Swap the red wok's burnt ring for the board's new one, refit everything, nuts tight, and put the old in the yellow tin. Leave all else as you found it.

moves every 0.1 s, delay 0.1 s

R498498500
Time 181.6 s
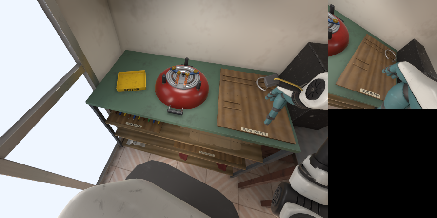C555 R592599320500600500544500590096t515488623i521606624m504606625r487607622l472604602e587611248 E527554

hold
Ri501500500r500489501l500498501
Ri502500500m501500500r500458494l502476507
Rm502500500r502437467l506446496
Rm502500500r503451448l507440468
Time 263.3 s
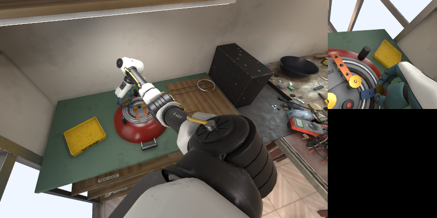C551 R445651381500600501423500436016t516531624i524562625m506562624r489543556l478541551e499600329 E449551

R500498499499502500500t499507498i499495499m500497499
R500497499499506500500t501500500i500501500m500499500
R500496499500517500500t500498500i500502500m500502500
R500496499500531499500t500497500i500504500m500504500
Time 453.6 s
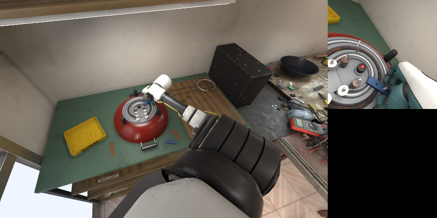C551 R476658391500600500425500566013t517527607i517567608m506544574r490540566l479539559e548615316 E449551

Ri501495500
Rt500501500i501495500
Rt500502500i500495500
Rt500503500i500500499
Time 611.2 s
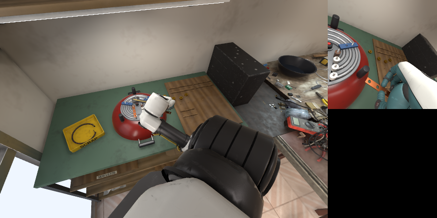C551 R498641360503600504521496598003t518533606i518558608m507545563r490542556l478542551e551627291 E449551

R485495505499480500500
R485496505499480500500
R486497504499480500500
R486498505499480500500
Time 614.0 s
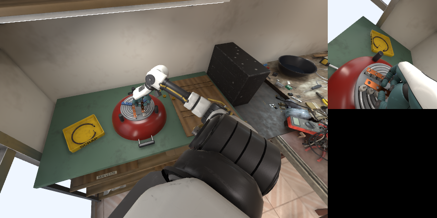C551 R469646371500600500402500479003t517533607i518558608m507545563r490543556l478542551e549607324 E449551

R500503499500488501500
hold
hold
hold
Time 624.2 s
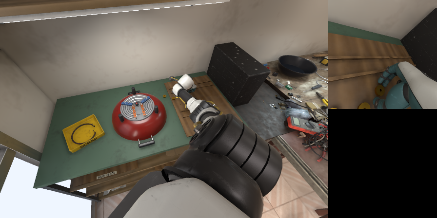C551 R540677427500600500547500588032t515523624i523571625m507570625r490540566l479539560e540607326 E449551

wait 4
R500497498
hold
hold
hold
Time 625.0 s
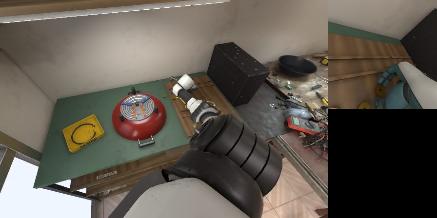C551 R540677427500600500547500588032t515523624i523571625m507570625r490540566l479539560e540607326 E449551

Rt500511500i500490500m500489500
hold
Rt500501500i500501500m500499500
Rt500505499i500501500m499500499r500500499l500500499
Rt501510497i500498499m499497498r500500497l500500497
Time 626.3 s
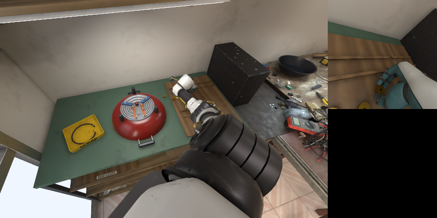C551 R540677427500600500547500588017t515531624i524563625m506564625r490540559l479540553e540607326 E449551

R500496498500499500500
R500489498
R498481497500497499500r499501499l500501499
R491477494500491500500
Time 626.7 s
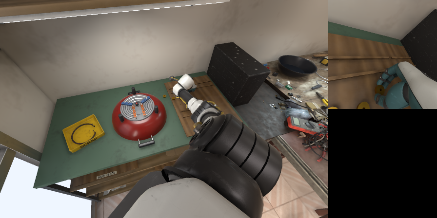C551 R540674427500600500546500589017t515531624i524563625m506564625r490541557l478541552e544607326 E449551

R485478490500485500500
R480480487500481500500r500501499
R479482486500479500500
R479483486500479500500
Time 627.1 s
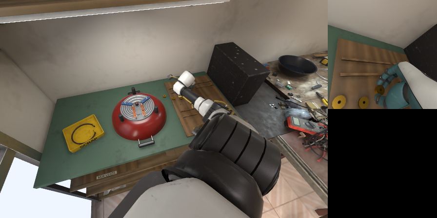C551 R533667423501600500526500596017t515531624i524563625m506564625r490542556l478542551e556604323 E449551

R479484486500479501500
R478484487500480501500
R479484487500480500500
R479484487500480500500
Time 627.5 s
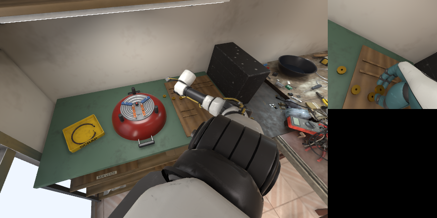C551 R525661418500600501497499600017t515531624i524563625m506564625r490542556l478542551e565598322 E449551

R480484487499479500500
R479483488499479500500
R479483488500480500500
R479484487500480501500
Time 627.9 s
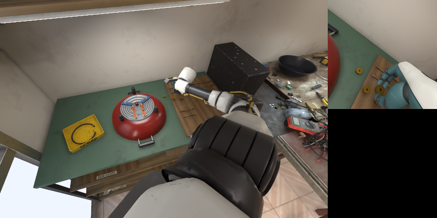C551 R517655413501600500469500595017t515531624i524563625m506564625r490542556l478542551e570590324 E449551

R479484486500480501500
R480483487500480500500
R480483487500480500500
R479483487499480500500
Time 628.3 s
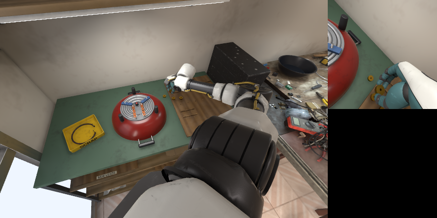C551 R509649408500600501443500582017t515531624i524563625m506564625r490542556l478542551e573581327 E449551

R479484487499480500500
R479484487500479500500
R479486487500479500500
R478488486500480500500
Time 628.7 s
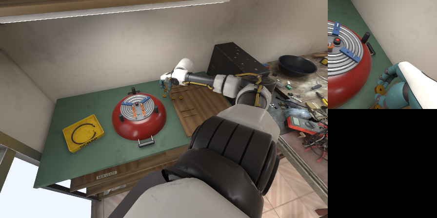C551 R500643403500600500422500563017t515531624i524563625m506564625r490542556l478542551e572577330 E449551

R478490486500480500500
R477491485500479500500
R477493486500479500500
R477495485500480500500
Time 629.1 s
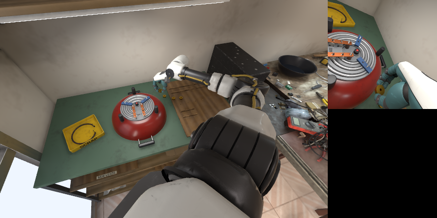C551 R492640398500600500407500538017t515531624i524563625m506564625r490542556l478542551e567585330 E449551

R476497485500480500500
R476498485500480500500
R475498485499479500500
R475498485499479500500
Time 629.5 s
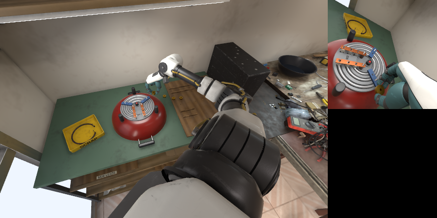C551 R482639392500600500401500511017t515531624i524563625m506564625r490542556l478542551e556595330 E449551

R476498485500480500500
R477498485500480500500
R477498485500480500500
R476498485500480500500
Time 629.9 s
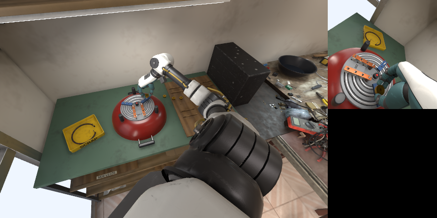C551 R473639386500600500402500481017t515531624i524563625m506564625r490542556l478542551e542602331 E449551

R476498485500480500500
R476497485500480500500
R476497485500480500500
R477498485500480500500
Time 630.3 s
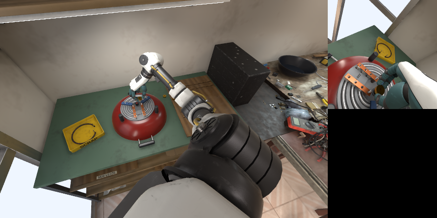C551 R463639380500600500411499454017t515531624i524563625m506564625r490542556l478542551e526605330 E449551

R478500485500480500500
R484504489500482500500
R491508493500485500500
R497506496501491500500
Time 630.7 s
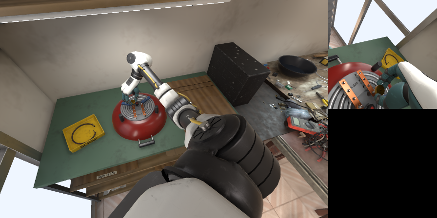C551 R456641376500600499426499432017t515531624i524563625m506564625r490542556l478542551e513605329 E449551

Rt501510497r500501500
R501498499
hold
hold
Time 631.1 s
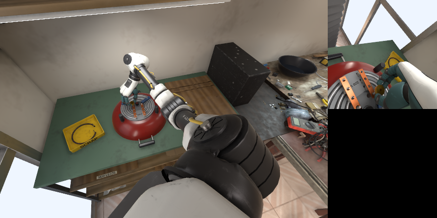C551 R455642375500600500430500428017t516531624i524563625m506564625r490543556l478542551e511605329 E449551

R500501500500494499500
R500505500500489499500
R499506500
R500506499500497500500
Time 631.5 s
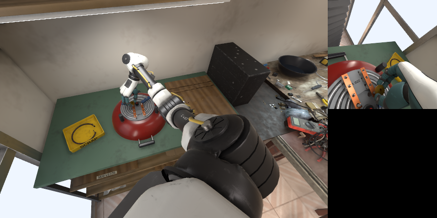C551 R455644376500600500437500422017t516531624i524563625m506564625r490543556l478542551e507603330 E449551

R501503498500499500500
hold
hold
hold
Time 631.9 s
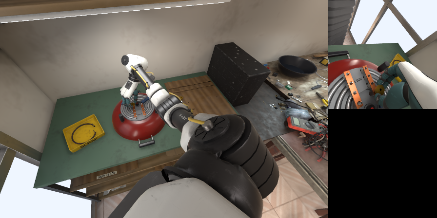C551 R455646376500600500438500422017t516531624i524563625m506564625r490543556l478542551e507603329 E449551

R500502498
R500505498500501500500
R501504498500506500500
R501500499500514500500
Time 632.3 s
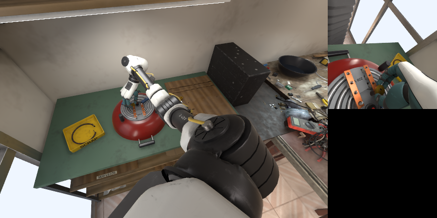C551 R455647376500600500436500423017t516531624i524563625m506564625r490543556l478542551e508604329 E449551

R501499499501530500500
R501499498501546500500
R501499498500555500500
R501499498500557501500
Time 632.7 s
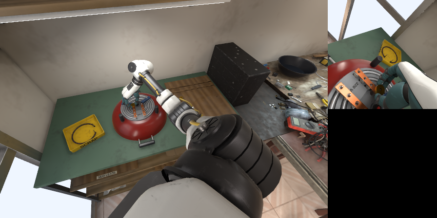C551 R455647376501600500405501468017t515532624i524563625m506564625r490543556l478542551e524612324 E449551

R500499498500557501500
R500499497500556500500
R499499498500557500500
R499499498501557500500
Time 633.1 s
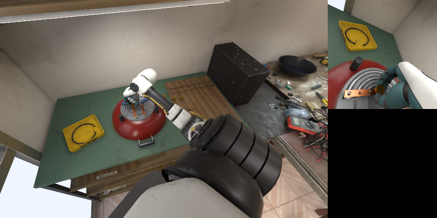C551 R455647376500600499411501545017t515532624i524563625m506564625r490543556l478542551e531621312 E449551

R499499498501557500500
R499499499501558500500
R499499499500558499500
R499499499500557499500
